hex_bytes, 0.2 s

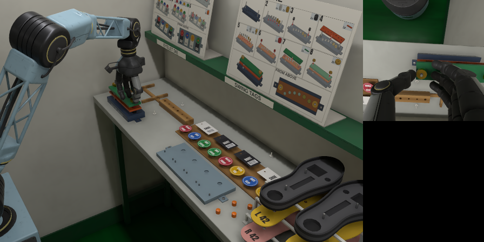R -207 680 1364, 0 100 0, -54 0 84, 36, tips 0 -30 176, 30 28 178, 0 29 179, -30 28 178. Base. Camera 783, 0 51 86, 100 1 0

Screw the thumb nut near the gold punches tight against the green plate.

8127FA8038097F93ABC44800800800800800800800800800800800800800800800
